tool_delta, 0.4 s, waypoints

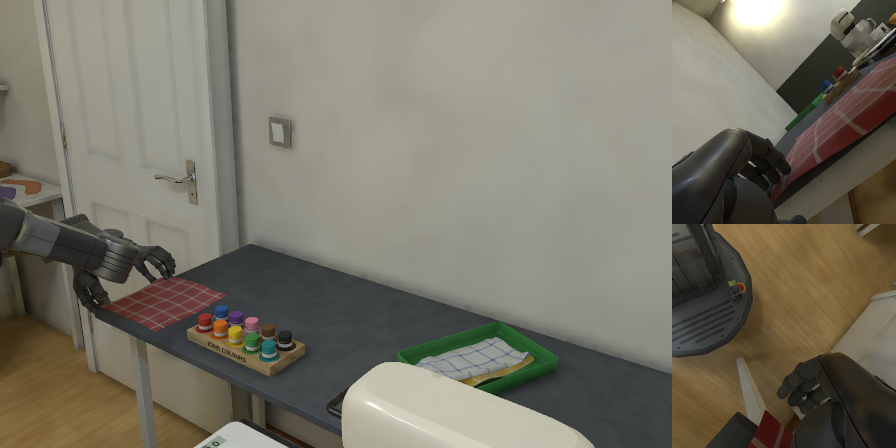R -643 838 1620, 61 75 -26, -61 65 45, 51, tips 15 12 125, 21 78 125, 4 78 125, -13 76 122, -28 78 109. L -518 839 1787, 63 73 -28, -59 68 44, 42, tips 15 -19 124, 21 -78 126, 4 -76 126, -12 -74 122, -28 -77 110. Base. Camera 831, 0 35 94, 100 0 0

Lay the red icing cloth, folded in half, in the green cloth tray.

R500494500500500500482t500511500i500492500m500492500r500493500l500493500 L500495500500500500486t500494500i500509500m500508500r500506500l500506500 B500500500
